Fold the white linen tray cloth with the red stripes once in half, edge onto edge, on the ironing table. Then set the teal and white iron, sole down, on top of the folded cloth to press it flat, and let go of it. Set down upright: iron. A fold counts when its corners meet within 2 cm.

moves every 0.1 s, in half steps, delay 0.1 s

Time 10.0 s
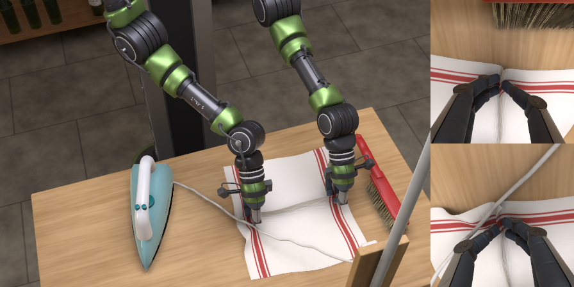C552 R507822439500600500481500598001t500491646i512507647m488510646e442732507 L561822450500600500520500402000t500506646i512488647m488490647e525739543

Rt500528482i500477487m500479489 Li500523488
Ri500478488
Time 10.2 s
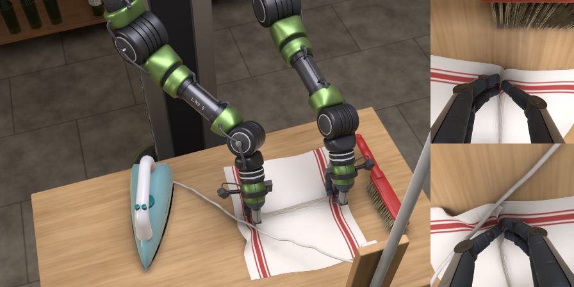C552 R507822439500600500481500598000t500493644i512506646m488507645e442732507 L561822450500600500520500402000t500505646i512489646m488490647e525739543

R494504501m500481490
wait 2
R496496502 L501498506
R497486505 L505488508501498498500
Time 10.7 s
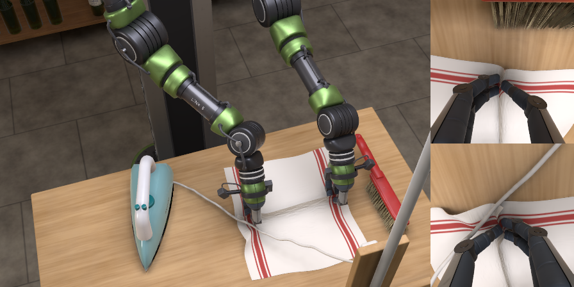C552 R507822439500600500481500598000t500494644i512506646m488507645e442732507 L560822450500600500520500402000t500505646i512489646m488490647e524739543

R503466507500498500500 L510468511
R506440509499496502500 L514442512501496498500
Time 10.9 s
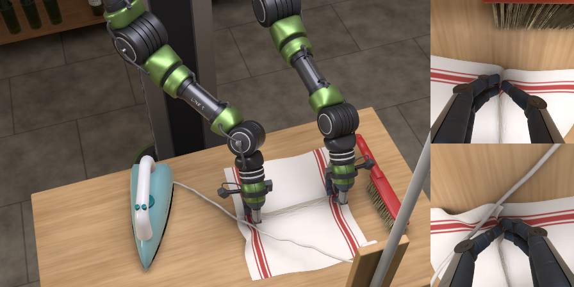C552 R507822439500600500481500598000t500494644i512506646m488507645e442732507 L561822451500600500520500402000t500505646i512489646m488490647e524739543

R509410508499494502500 L518412512500494500500
R510388507499492502500 L521390511500494500500
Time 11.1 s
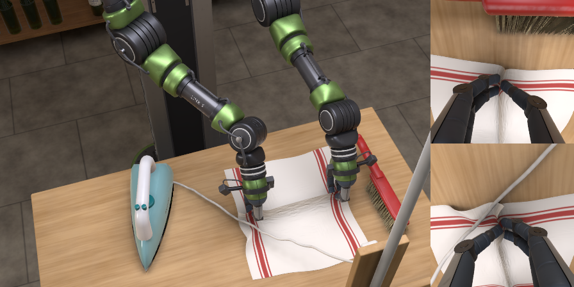C552 R508817440500600500480500598000t500494644i512506646m488507645e441733508 L562818451500600500521500402000t500505646i512489646m488490647e524739545

R510374499502492501500 L522374507501492498500
R509366489502492501500 L521366501501492498500
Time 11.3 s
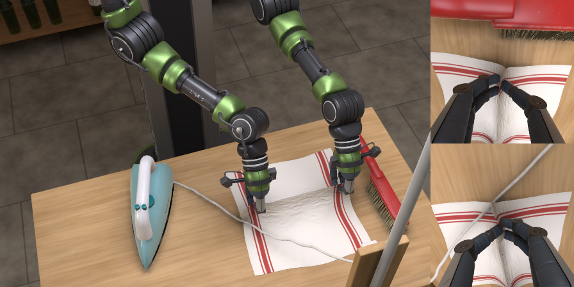C552 R509809440500600499478501598000t500494644i512506646m488507645e439734510 L563810452499600500523500403000t500505646i512489646m488490647e523740547

R507366478502492501500 L519364493501492498500
R506368468502492501500 L513366487501492498500
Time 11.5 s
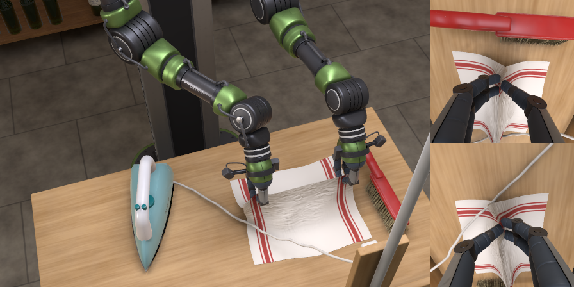C552 R510799439500600500476500597000t500494644i512506646m488507645e439734510 L564800452500600500525500403000t500505646i512489646m488490647e523740547

R504376464 L511372483
R501388465 L508384484
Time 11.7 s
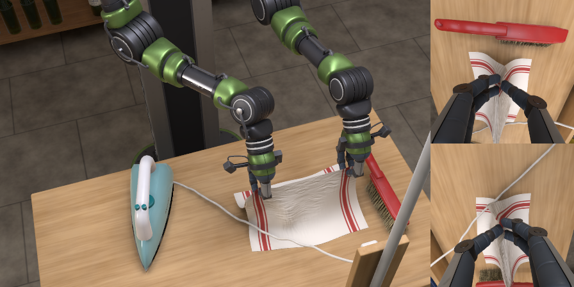C552 R511790437500600500474500596000t500494644i512506646m488507645e439733509 L565790451500600500526500404000t500505646i512489646m488490647e524740546

R498410470499498502500 L506408487
R496436481 L505434492
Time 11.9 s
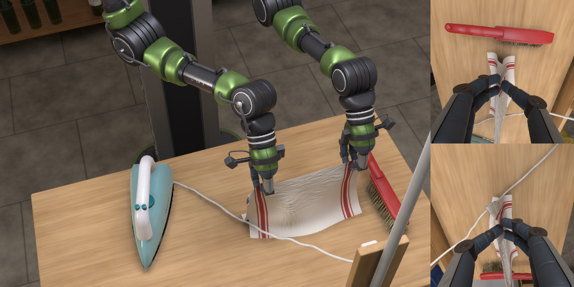C552 R512781434500600500473500596000t500494644i512506646m488507645e441732507 L566782449500600500527500404000t500505646i512489646m488490647e525739544

R493462488 L505460496
hold
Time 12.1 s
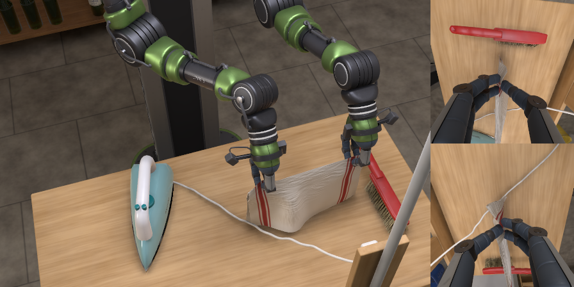C552 R512777433500600500472500596000t500494644i512506646m488507645e442731506 L566777448500600500527500404000t500505646i512489646m488490647e525739542

R492492497
L502494504
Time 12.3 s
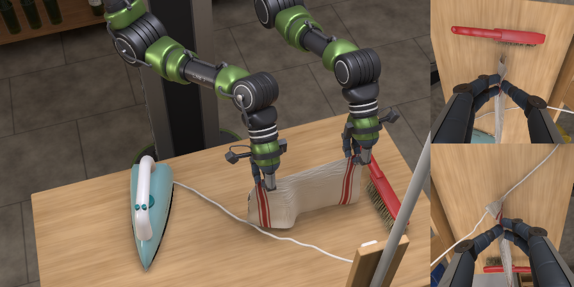C552 R512775432500600500472500596000t500494644i512506646m488507645e442731505 L566776448500600500527500404000t500505646i512489646m488490647e526738542

hold
hold
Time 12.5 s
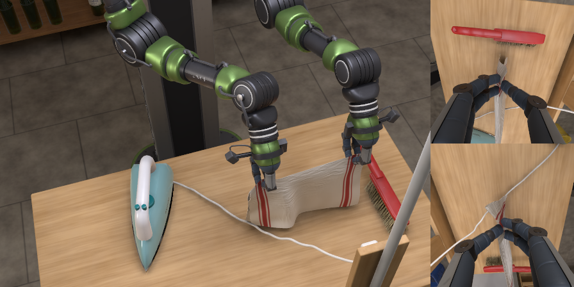C552 R513775432500600500472500596000t500494644i512506646m488507645e442731505 L566775448500600500527500404000t500505646i512489646m488490647e526738541

hold
hold
